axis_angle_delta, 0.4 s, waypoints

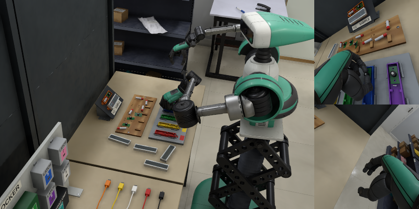R 460 -409 956, 0 0 -100, 100 0 0, 40, tips 15 20 125, 24 75 126, 7 75 125, -10 41 66, -21 39 60. L 434 -58 863, 3 1 -100, -90 -43 -4, 1, tips 18 -35 106, 18 -57 108, 7 -44 64, -10 -42 58, -22 -42 52. Base. Camera 194 1429 1946, 16 -80 -57, -97 -24 6

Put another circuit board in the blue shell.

right position: 0.0 0.0 0.0; rotation: 0.22 -0.51 0.83 0.2; thumb: 0.0 0.0 0.0; index: 0.0 0.0 0.0; middle: 0.0 -0.1 0.1; ring: 0.0 0.0 0.0; little: 0.0 0.0 0.0
left position: 0.0 0.0 -0.5; gripper: 0.0; thumb: 0.0 -0.1 0.0; index: 0.0 0.1 0.0; middle: 0.0 0.0 0.1; ring: 0.0 -0.1 0.0; little: 0.0 0.0 0.0
base: 0.0 0.0 0.0
